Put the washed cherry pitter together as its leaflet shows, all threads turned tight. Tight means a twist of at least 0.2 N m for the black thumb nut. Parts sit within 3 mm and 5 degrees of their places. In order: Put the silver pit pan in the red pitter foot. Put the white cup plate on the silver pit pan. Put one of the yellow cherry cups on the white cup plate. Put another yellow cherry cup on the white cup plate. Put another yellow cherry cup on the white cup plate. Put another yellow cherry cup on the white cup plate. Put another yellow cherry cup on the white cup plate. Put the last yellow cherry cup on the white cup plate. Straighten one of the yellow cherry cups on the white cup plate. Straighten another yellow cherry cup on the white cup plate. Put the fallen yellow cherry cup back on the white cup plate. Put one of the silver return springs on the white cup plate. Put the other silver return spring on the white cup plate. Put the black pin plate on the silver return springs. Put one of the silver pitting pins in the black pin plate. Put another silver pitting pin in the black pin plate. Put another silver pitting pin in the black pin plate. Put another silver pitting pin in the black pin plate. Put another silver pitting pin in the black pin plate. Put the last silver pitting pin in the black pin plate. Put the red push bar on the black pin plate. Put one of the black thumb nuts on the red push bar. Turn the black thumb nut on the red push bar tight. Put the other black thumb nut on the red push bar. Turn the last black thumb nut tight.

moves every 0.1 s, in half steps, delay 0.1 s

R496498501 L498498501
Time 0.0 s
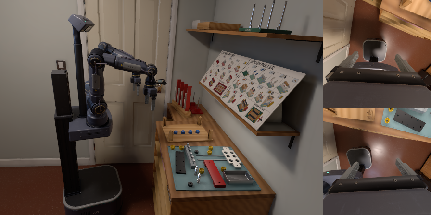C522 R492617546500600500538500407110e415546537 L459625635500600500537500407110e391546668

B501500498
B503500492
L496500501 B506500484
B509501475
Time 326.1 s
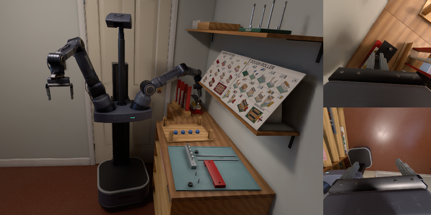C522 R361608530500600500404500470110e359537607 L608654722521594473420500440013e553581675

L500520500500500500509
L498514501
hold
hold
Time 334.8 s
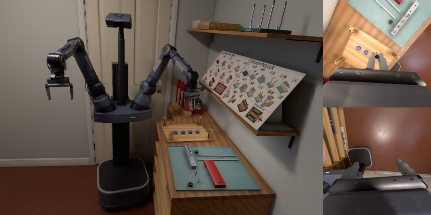C522 R361608530500600500404500470110e359537607 L566630581511598486420500440012e520541645

L506452633
L505452631
L505452631
L505452631
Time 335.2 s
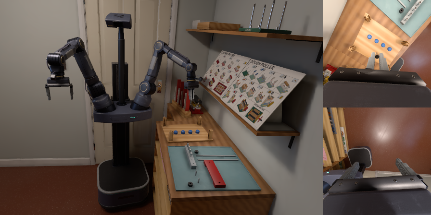C522 R361608530500600500404500470110e359537607 L567619612510598486420500440012e500535662

L505452631
L505452631
L506454633
L509454630
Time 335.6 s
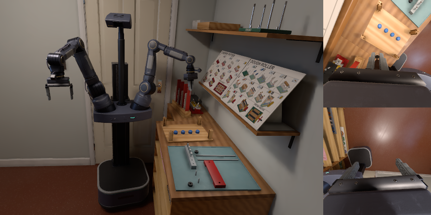C522 R361608530500600500404500470110e359537607 L568609639510598486420500440012e488534667

L515458634
L523464634
L535474632
L544484627
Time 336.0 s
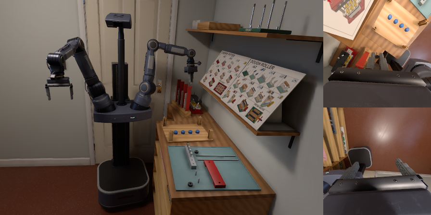C522 R361608530500600500404500470110e359537607 L572602663510598485420499440012e488534667

L553494630
L559502628
L562514623e668556436
L561530621e664582480
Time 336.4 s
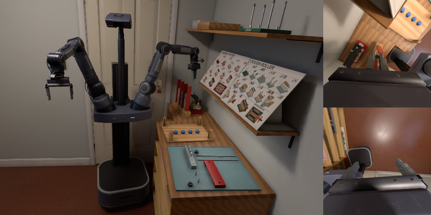C522 R361608530500600500404500470110e359537607 L585601692510598486420499440012e518540652

L554550619502500499500e638592528
L548564613
L538572589
L524572561
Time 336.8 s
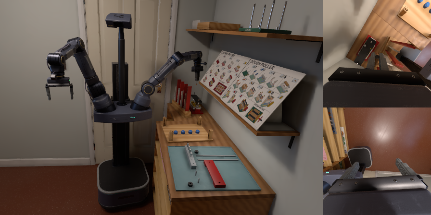C522 R361608530500600500404500470110e359537607 L594612713509599486420499440012e539555658

L516570537
L509570522
L504572511
L499574504
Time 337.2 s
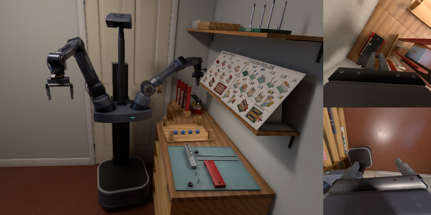C522 R361608530500600500404500470110e359537607 L598627721510599486420500440012e546565665

L498572501e517522494
L497568499e518522496
L498556501e514520498
L500542500
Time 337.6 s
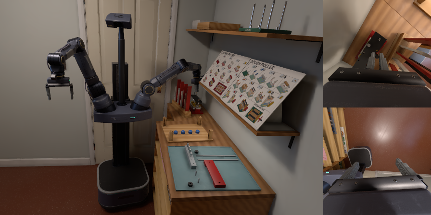C522 R361608530500600500404500470110e359537607 L598643721510599486420500440012e550570665

L498524501
L497508499
L497500499
hold
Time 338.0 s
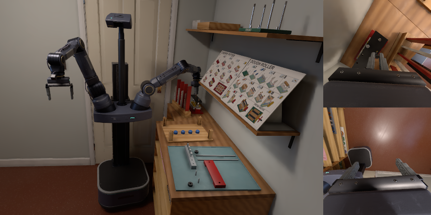C522 R361608530500600500404500470110e359537607 L598647721510599486420500440012e551571665

hold
L498502501498500501500
L498506501
L498508501
L497508499
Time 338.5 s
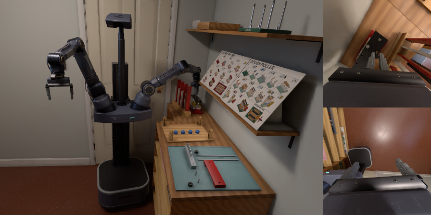C522 R361608530500600500404500470110e359537607 L598648721510598486420499440012e551572665

hold
L498500501
hold
hold
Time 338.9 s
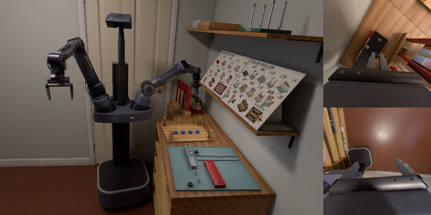C522 R361608530500600500404500470110e359537607 L598649721510598486420499440012e551572665

L498504501500500500509
L496512501
L496520501
L498526501
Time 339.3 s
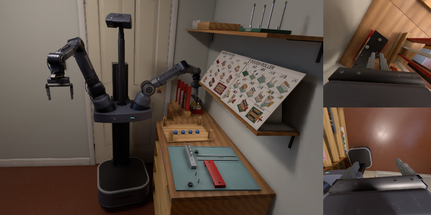C522 R361608530500600500404500470110e359537607 L598651721510598486420499440012e552573666

L497528499
L497528499500500500509
L500522500
L498516501500500500509
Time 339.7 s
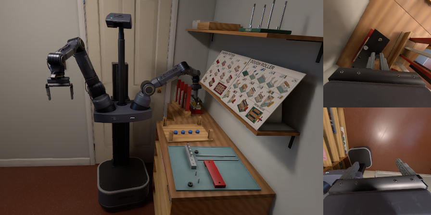C522 R361608530500600500404500470110e359537607 L598656721510598486420499440012e553575666

L498506501
hold
hold
L498498501500500500510
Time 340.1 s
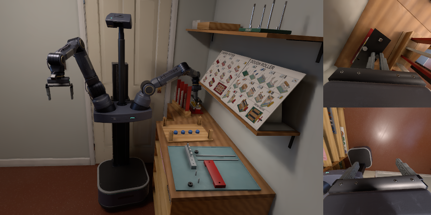C522 R361608530500600500404500470110e359537607 L598658721510599486420499440013e553576666

L498498501500500500508
hold
hold
L498488501
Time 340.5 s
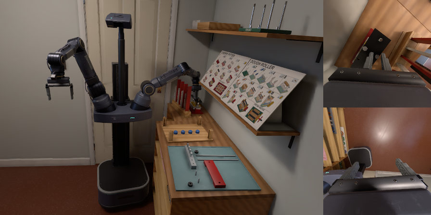C522 R361608530500600500404500470110e359537607 L598658721509599486420499440023e553576666

L498470501
L497440499
L496406495
L491384484500500500504e472450480
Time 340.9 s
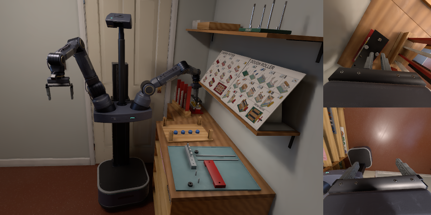C522 R361608530500600500404500470110e359537607 L598647721510599486420499440021e550571665

L481376468e464438468
L470382447500500500500e451426453
L460394429503500501500
L452408411505500503500
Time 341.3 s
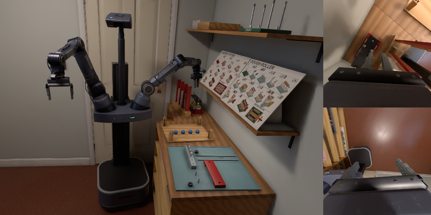C522 R361608530500600500404500470110e359537607 L593625713510599487420500440025e544560659

L448426399
L443446390503500503500
L441468385
L445490379e344456577
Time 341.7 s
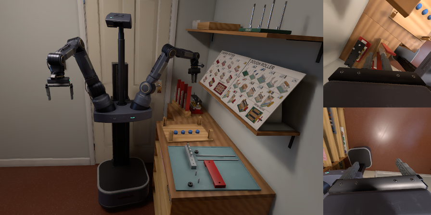C522 R361608530500600500404500470110e359537607 L581610688508599490420500440025e510537655

L450506375
L458518373
L464528366
L475536372
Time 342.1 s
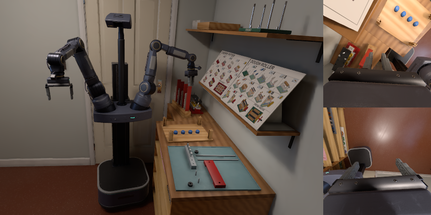C522 R361608530500600500404500470110e359537607 L572613665508599490420501440025e493535665

L483540373501500502500
L490544373501500504500
L493546370501500504500
L494546373501500504500
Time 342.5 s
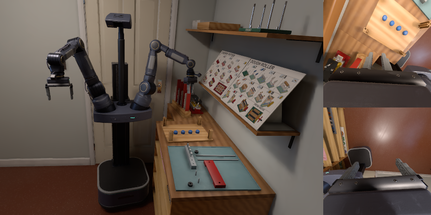C522 R361608530500600500404500470110e359537607 L569623634507599492420500440025e497535664

L492544374
L492544374501500502500
L494544373503500501500
L495544375
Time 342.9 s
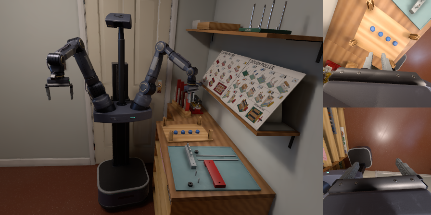C522 R361608530500600500404500470110e359537607 L567632607505600494420500440025e511537654

L492544374501500502500
L493544376
L492544374501500502500
L492544374
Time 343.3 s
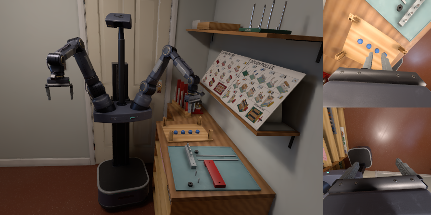C522 R361608530500600500404500470110e359537607 L565642580503600496420500440025e523543637

L492544374503500501500
L493544378
L495544375501500502500
L495544375501500502500
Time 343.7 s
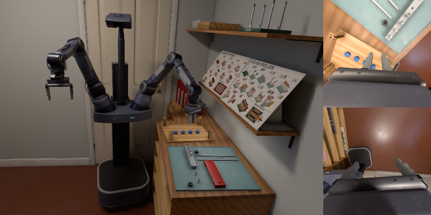C522 R361608530500600500404500470110e358537607 L564652553502600498420500440025e530555615

L494544373501500502500
L493542378503500501500
L494542380
L495544396500500500500
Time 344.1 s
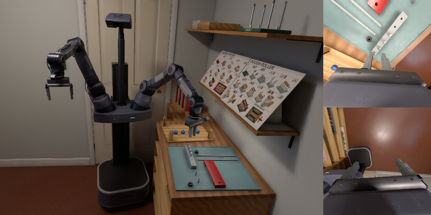C522 R361608530500600500404500470110e358537607 L562661526500600500420500440025e531574593

L495550420
L500548454500500500500
L499546477
L502532493
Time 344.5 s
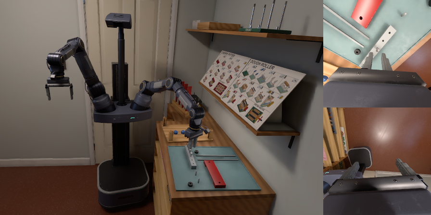C522 R361608530500600500404500470110e358537607 L562672514500600501420500440025e529590582

hold
L501500502
hold
hold
hold
